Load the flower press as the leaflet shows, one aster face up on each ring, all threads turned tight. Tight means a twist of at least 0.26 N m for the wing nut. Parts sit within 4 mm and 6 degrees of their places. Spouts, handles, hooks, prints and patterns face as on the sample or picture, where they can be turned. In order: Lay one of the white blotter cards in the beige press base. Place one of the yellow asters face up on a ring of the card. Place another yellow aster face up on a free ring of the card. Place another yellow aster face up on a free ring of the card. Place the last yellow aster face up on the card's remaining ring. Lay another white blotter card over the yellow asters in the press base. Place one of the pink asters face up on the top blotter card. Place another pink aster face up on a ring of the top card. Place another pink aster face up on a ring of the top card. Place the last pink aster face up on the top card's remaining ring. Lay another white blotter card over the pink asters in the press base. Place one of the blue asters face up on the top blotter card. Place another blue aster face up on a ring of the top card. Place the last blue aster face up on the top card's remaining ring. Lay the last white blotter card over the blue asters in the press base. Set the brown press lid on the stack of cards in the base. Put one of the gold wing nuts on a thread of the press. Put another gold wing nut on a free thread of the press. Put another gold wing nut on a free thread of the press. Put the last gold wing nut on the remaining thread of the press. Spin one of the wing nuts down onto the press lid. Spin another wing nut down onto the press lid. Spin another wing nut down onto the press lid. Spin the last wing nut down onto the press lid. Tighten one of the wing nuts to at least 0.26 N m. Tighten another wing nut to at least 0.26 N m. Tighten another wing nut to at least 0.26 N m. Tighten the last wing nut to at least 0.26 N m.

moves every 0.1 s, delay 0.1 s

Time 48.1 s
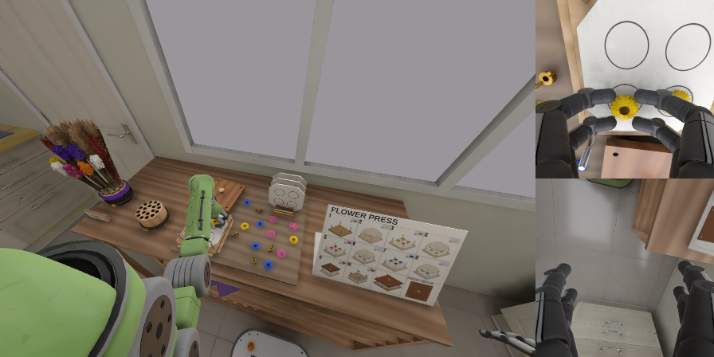C544 R647654245500600500503500600126t518426647i518574647m482574647r482426647e575616233 L440682364500600500403500526019t518517630i518483630m482483630r482517630e451622288

L499505499
L500502499t500501500i500499500m500499500r500501500
Lt500503500i500497501m500497501r500503501
Lt500504500i500496501m500496501r500505501
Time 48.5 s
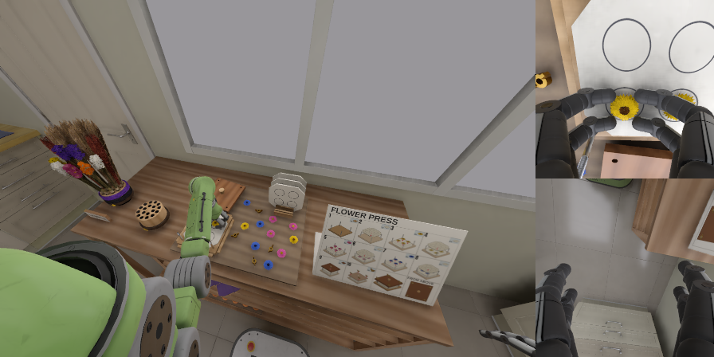C544 R647654245500600500503500600126t518426647i518574647m482574647r482426647e575616233 L440684364500600500403500525019t518518630i518482630m482483630r482517630e451623287

hold
Lt500502500i500498500
hold
Lm500499500
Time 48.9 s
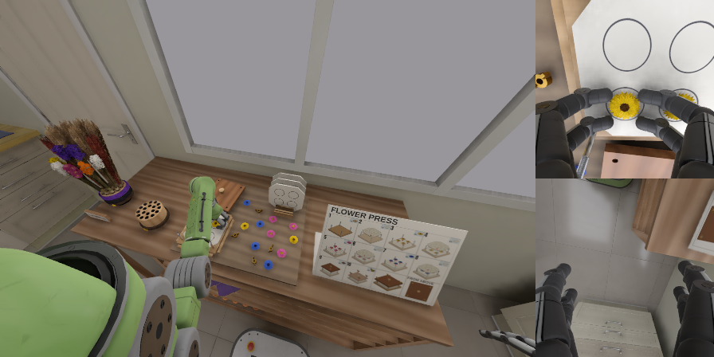C544 R647654245500600500503500600126t518426647i518574647m482574647r482426647e575616233 L440684364500600500403500526027t518522630i518479631m482479631r482522631e451623287

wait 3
L500496500
L502491499t500502500i500498500m500498500r500502500
L509484499
L516478499
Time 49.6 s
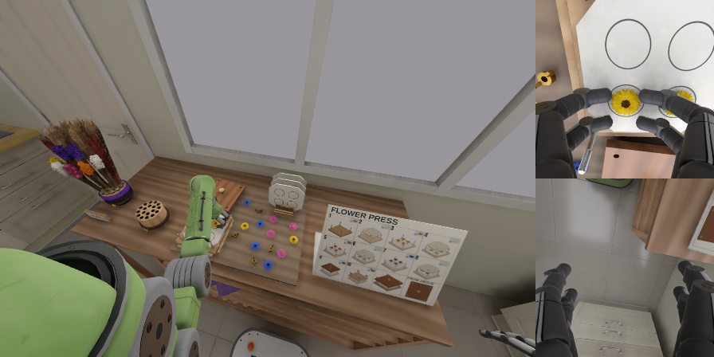C544 R647654245500600500503500600126t518426647i518574647m482574647r482426647e575616233 L441682364500600500403500526029t518523630i518478631m482478631r482522631e451623287

L526471500
L534469499
L540472499
L542482499
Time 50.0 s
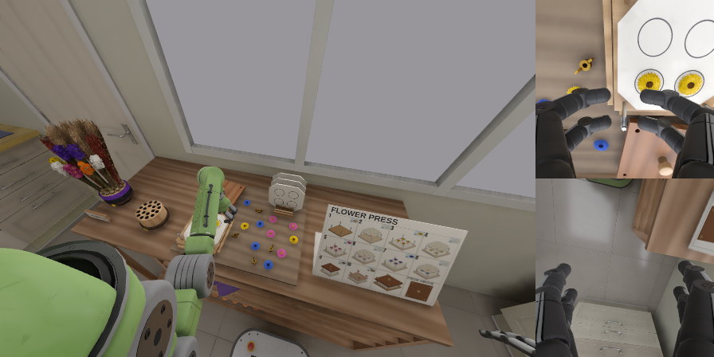C544 R647654245500600500503500600126t518426647i518574647m482574647r482426647e575616233 L453670364500600500403499525031t518524630i518477631m482477631r482524631e454618287

L540500499
L536516499500500499500
Re500499500 L527528499e508515500
L519530499
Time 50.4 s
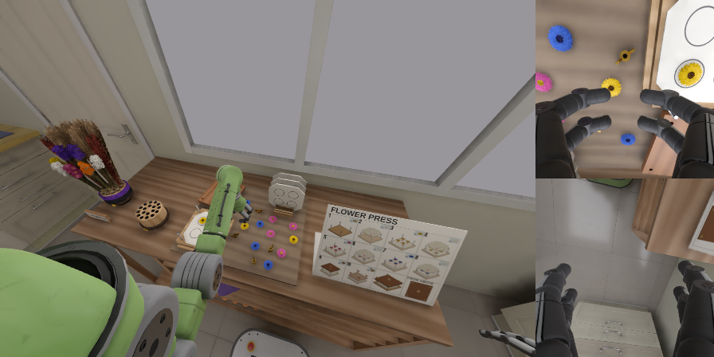C544 R647654245500600500503500600126t518426647i518574647m482574647r482426647e575616233 L469672364500600500403500525031t518524630i518477631m482477631r482524631e459616287

L511525499
L506516500
L502508499
hold
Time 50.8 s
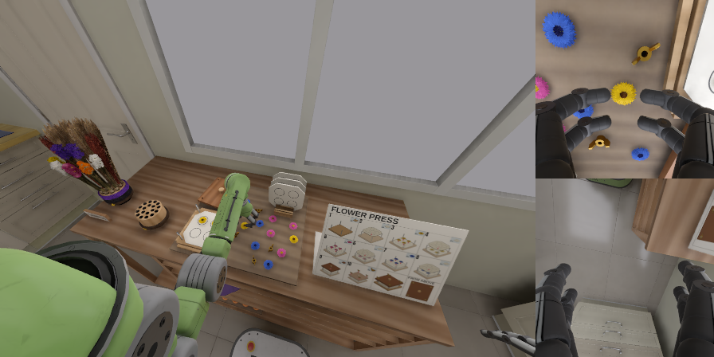C544 R647653245500600500503500600126t518426647i518574647m482574647r482426647e575615233 L473680364500600500403500525031t518524630i518477631m482477631r482524631e461620287

hold
hold
L499502499
L500505499
L500509499
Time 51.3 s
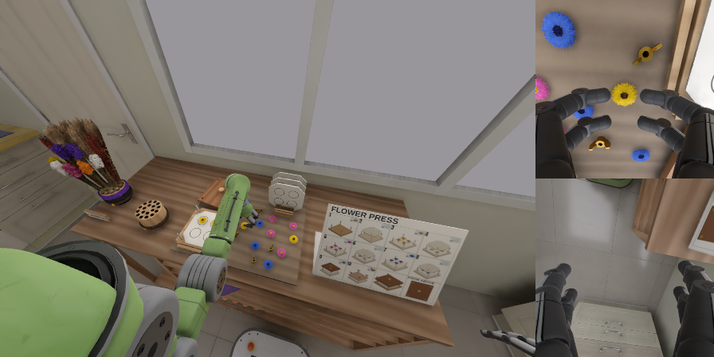C544 R647653245500600500503500600126t518426647i518574647m482574647r482426647e575615233 L473681364500600500403500525031t518524630i518477631m482477631r482524631e461621287

L500511499
L499512499
L499512500
L499509500
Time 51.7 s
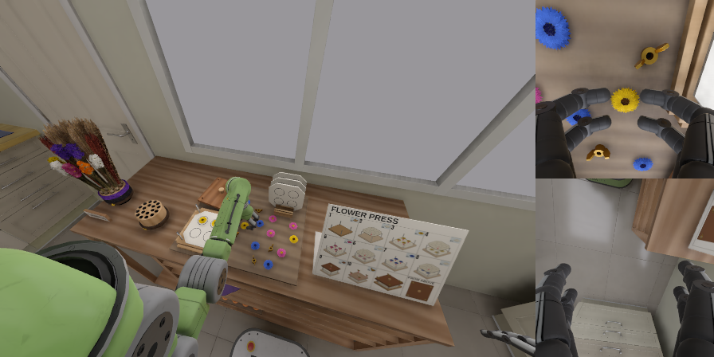C544 R647653245500600500503500600126t518426647i518574647m482574647r482426647e575615233 L473685363500600500403500525031t518524630i518477631m482477631r482524631e461623287

L499506499
hold
hold
hold
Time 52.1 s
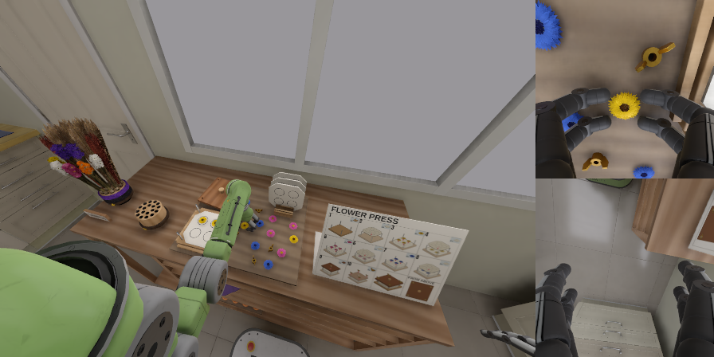C544 R647653245500600500503500600126t518426647i518574647m482574647r482426647e575615233 L473688363500600500403500525031t518524630i518477631m482477631r482524631e461624287

Lt500494500i500505500m500505500r500495500
hold
Li500505500m500505500r500495500
Lt500500499i500502499m500502499r500498499
Lt500501500i500501500m500501500r500498500
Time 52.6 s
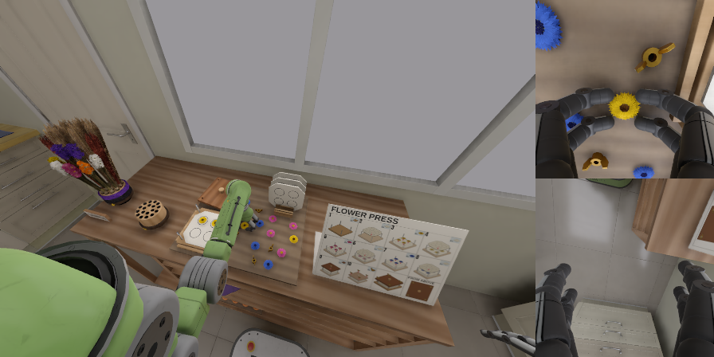C544 R647653245500600500503500600126t518426647i518574647m482574647r482426647e575615233 L473688363500600500403500525021t518518630i518481631m482481631r482519631e461624287

Lt500502500i500502499m500502499r500498499
L500499499t500501500r500498499
L500497499t500499500i500503499m500503499r500497499
L498492499
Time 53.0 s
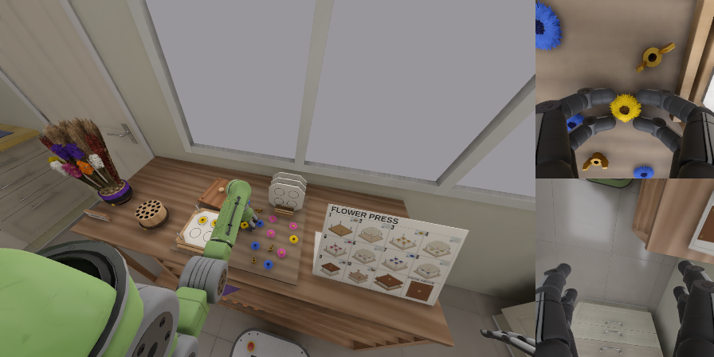C544 R647653245500600500503500600126t518426647i518574647m482574647r482426647e575615233 L473688363500600500403500525021t518519630i518482630m482482630r482518630e461624287

L495484499
L492473498
L489462497
L482458495i500499500r500501500
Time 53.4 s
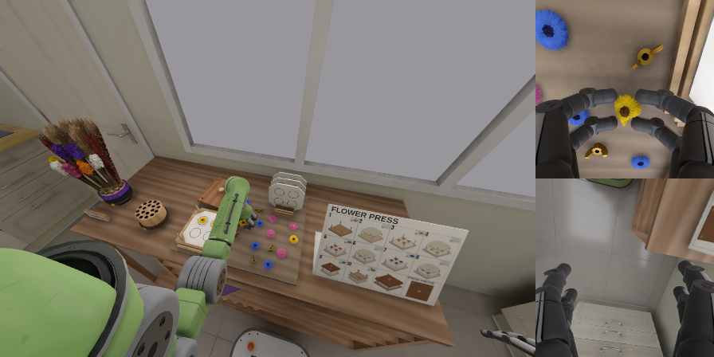C544 R647653245500600500503500600126t518426647i518574647m482574647r482426647e575615233 L472682363500600500403500525018t518518630i518484630m482484630r482515630e460621286

L475462494m500499500
L465471492
L456482490
L449494488
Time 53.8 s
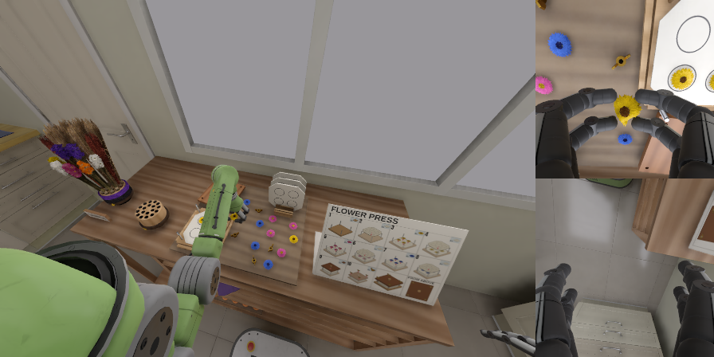C544 R647653245500600500503500600126t518426647i518574647m482574647r482426647e575615233 L462667361500600501403500525019t518518630i518484630m482484630r482516630e457616285

L446502488
L445508488
L446515487
L450519488
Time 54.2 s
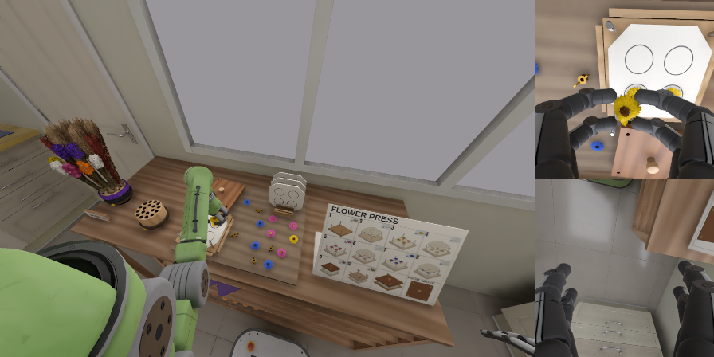C544 R647653245500600500503500600126t518426647i518574647m482574647r482426647e575615233 L441666357501600500403501526019t518518630i518483630m482483630r482516630e452617281

L456520490
L465516492
L476511494
L487505497
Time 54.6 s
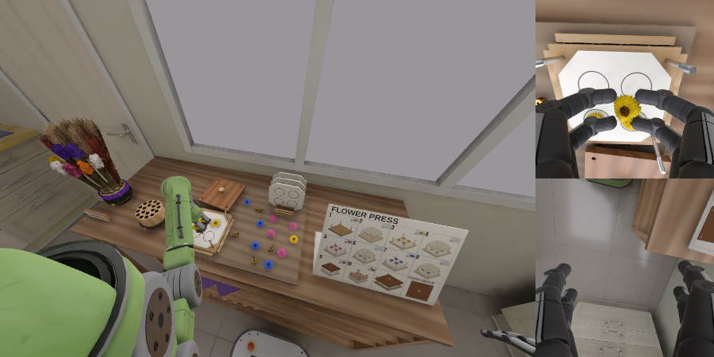C544 R647653245500600500503500600126t518426647i518574647m482574647r482426647e575615233 L423674352501600500403501526019t518518630i518483630m482483630r482516630e447621280

L495502498
hold
hold
L500502499
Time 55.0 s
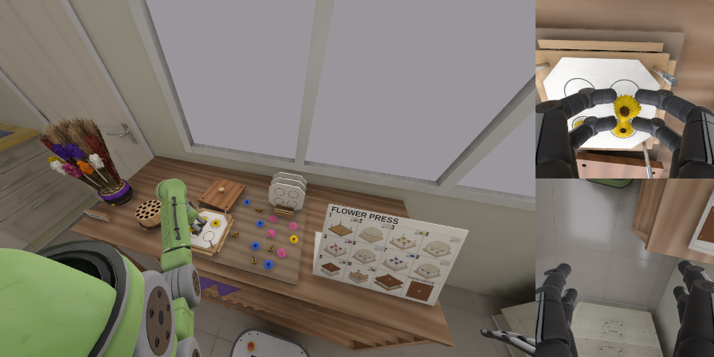C544 R647653245500600500503500600126t518426647i518574647m482574647r482426647e575615233 L420676352500600500403500525019t518518630i518483630m482483630r482516630e446622280

L500505499
L500509499
L500512499500500501500
L500513499
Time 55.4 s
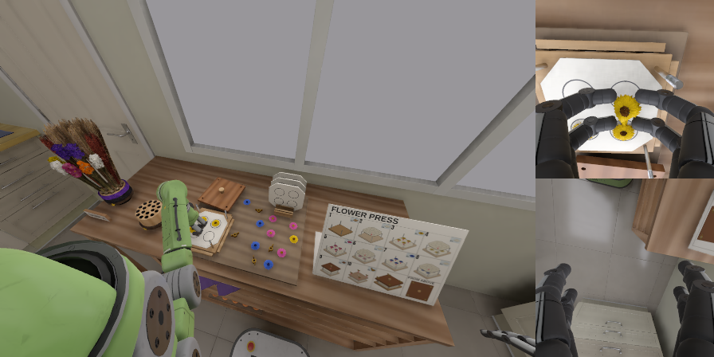C544 R647653245500600500503500600126t518426647i518574647m482574647r482426647e575615233 L420678352500600500403500526019t518518630i518483630m482483630r482516630e446623280

L501512499
L500508500
L500505499
Lt500501501i500498501m500499501r500502501
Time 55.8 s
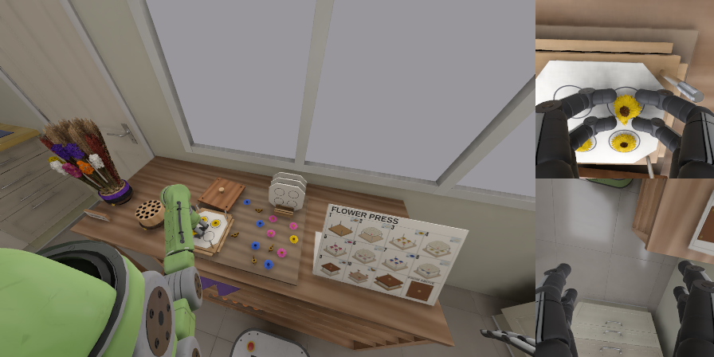C544 R647653245500600500503500600126t518426647i518574647m482574647r482426647e575615233 L420683352499600500403499525019t518518630i518483630m482483630r482516630e447625280

Lt500502500i500496501m500497501r500504501
Lt500503500i500495501m500495501r500505501
hold
hold
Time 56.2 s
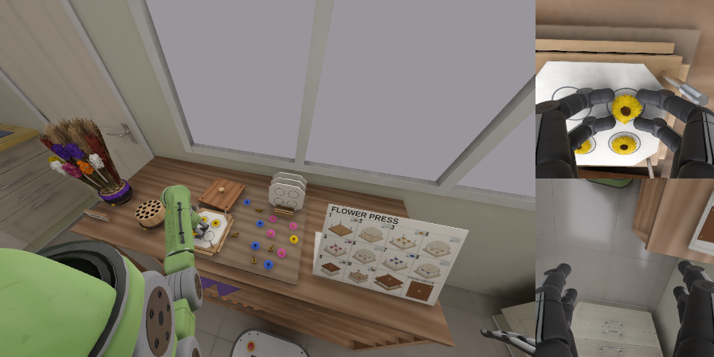C544 R647653245500600500503500600126t518426647i518574647m482574647r482426647e575615233 L420683352499600500403499525024t518520631i518480631m482481631r482519631e447625279

Lt500501500
hold
hold
hold
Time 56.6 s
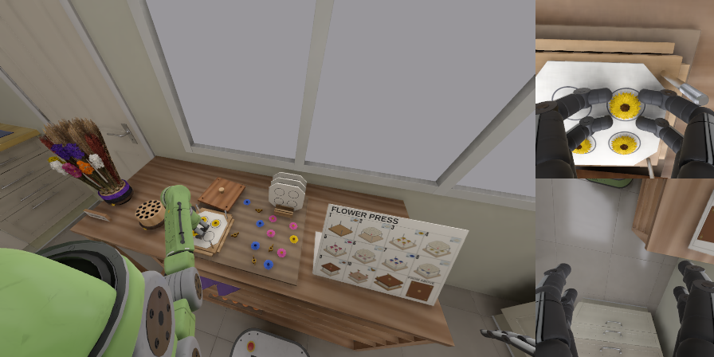C544 R647653245500600500503500600126t518426647i518574647m482574647r482426647e575615233 L420683352499600500403499525027t518522630i518478631m482478631r482521631e447625279

L500497499
L503494499t500502500i500498500m500498500r500502500
L511491499
L521491498
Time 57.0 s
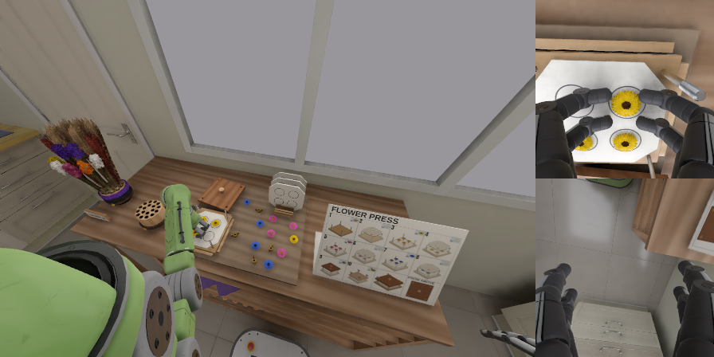C544 R647653245500600500503500600126t518426647i518574647m482574647r482426647e575615233 L420682352499600500403499525028t518522630i518478631m482478631r482522631e447624279

L535494497
L546497497
L552500497
L554502497
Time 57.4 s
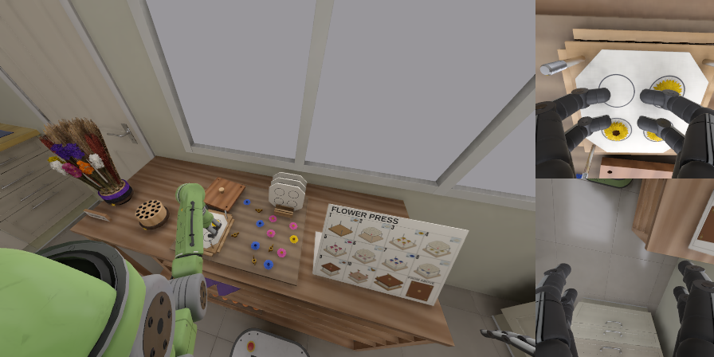C544 R647653245500600500503500600126t518426647i518574647m482574647r482426647e575615234 L436680351499600500403499525031t518524630i518477631m482477631r482523631e451623276

L555503496
L556503497
L557503496
L556502497
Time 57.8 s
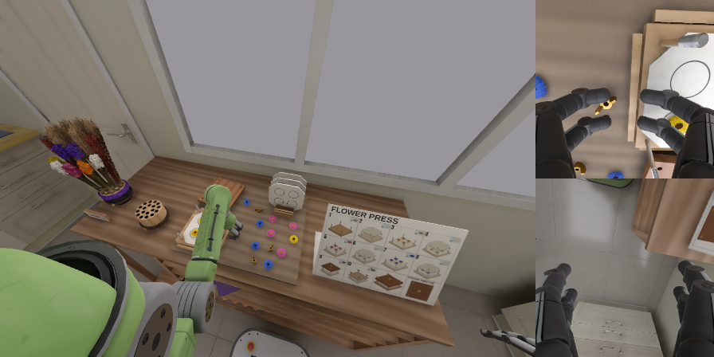C544 R647653245500600500503500600126t518426647i518574647m482574647r482426647e575615234 L460681350498600500403499525031t518524630i518477631m482477631r482523631e456623273

L555501497
L555500497500500498500
L555499496
L556499496
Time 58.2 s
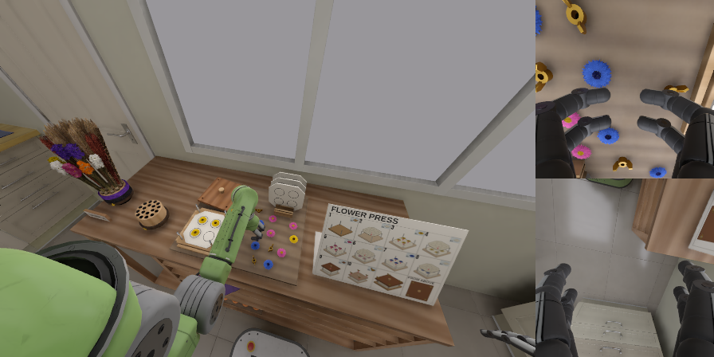C544 R647653245500600500503500600126t518426647i518574647m482574647r482426647e575615234 L483681349499600500403499525031t518524630i518477631m482476631r482523631e461622274

L555498497
L554498497
L555498497
L555498497
